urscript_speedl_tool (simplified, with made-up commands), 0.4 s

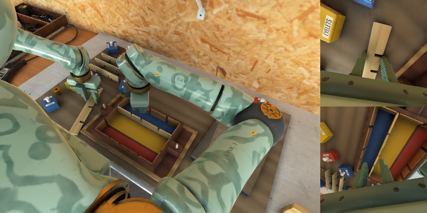R -56 497 410, -1 97 23, 2 23 -97, 28. L -281 615 537, 0 100 1, 98 0 -22, 34. Base. Camera 639, 0 78 63, 100 0 0

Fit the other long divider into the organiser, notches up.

right: speedl(in_tool([0.008, -0.049, -0.111, 0.48, -0.48, -1.29]), a=5)
right: rq_move(190)
left: speedl(in_tool([0.001, 0.000, -0.034, 0.00, 0.00, 0.00]), a=5)
left: rq_move(195)
set_base([0.000, 0.000, 0.000])
